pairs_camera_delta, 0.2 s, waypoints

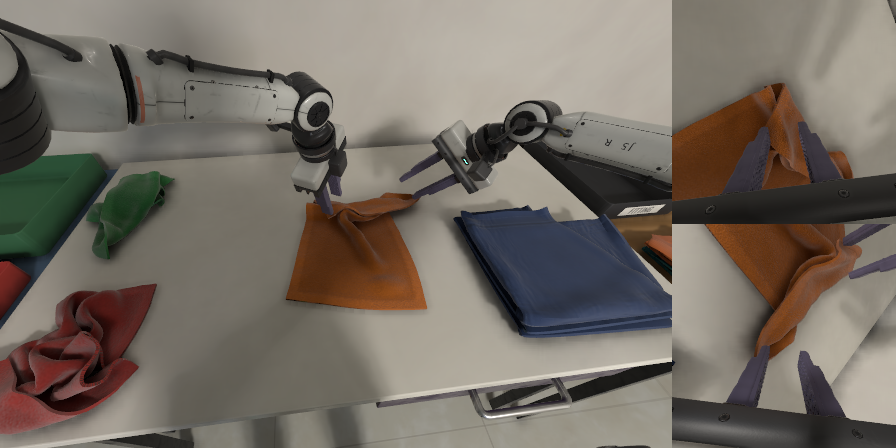R 179 -90 631, -48 26 84, -62 -78 -11, 40. L -10 -53 601, 13 44 89, 38 -85 37, 40. Base. Head -6 47. Camera 1283, 0 -68 -73

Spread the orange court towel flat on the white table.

R: position x=+3 y=-6 z=-7 rotation rx=-0.7 ry=+0.3 rz=+0.4 | L: position x=-1 y=-6 z=-7 rotation rx=+0.0 ry=+1.3 rz=+3.2 | base forward=+0 left=+0 turn_left=+0.0
